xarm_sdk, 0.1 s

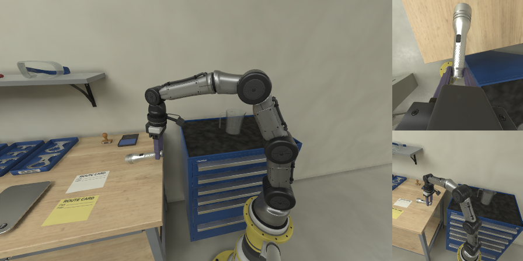R 431 125 175, 8 4 -100, 47 -88 0, 29. Camera 51 424 534, 49 -73 -48, -83 -56 0
arm.set_servo_cartesian([431.3, 125.2, 175.1, -179.9, -5.3, 27.8])
arm.set_gripper_position(309)

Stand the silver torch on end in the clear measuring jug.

arm.set_servo_cartesian([421.3, 81.2, 205.2, -180.3, 0.7, 33.3])
arm.set_gripper_position(1)
